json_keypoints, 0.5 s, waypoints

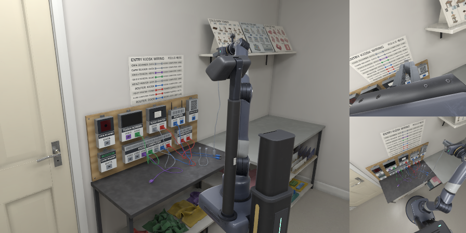R 499 -175 767, 97 4 -23, 4 -100 0, 15. Base. Camera -828 842 820, 85 -46 -27, -48 -88 0
{"arm": {"points": [382.7, -179.6, 795.3, 498.6, -157.3, 767.4, 500.0, -192.0, 767.4]}, "base": [0.0, 0.0, 0.000]}

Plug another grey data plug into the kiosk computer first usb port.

{"arm": {"points": [375.7, -123.7, 793.8, 490.9, -102.5, 765.9, 492.8, -122.4, 765.9]}, "base": [0.1, 0.1, 0.000]}
